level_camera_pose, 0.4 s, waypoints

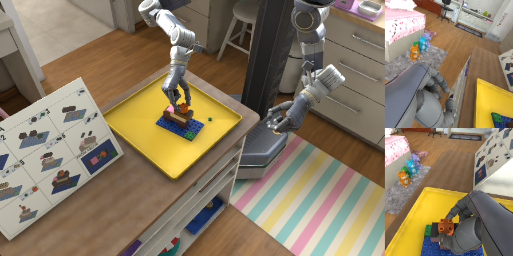R -11 803 777, 39 82 -43, -73 -1 -68, 15, tips 15 27 124, 15 67 125, 7 45 63, -10 42 56, -22 42 51. L 256 750 663, -81 58 10, 13 1 99, 4, tips 17 -33 106, 18 -61 108, 7 -43 74, -10 -41 66, -22 -40 59. Base. Camera 916, 2 77 64, 100 -3 0
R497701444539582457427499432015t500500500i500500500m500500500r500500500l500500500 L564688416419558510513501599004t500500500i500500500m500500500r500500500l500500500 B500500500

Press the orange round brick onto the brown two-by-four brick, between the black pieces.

R497704444539582457427499432000t502519494i503481494 Li501500499l501500500
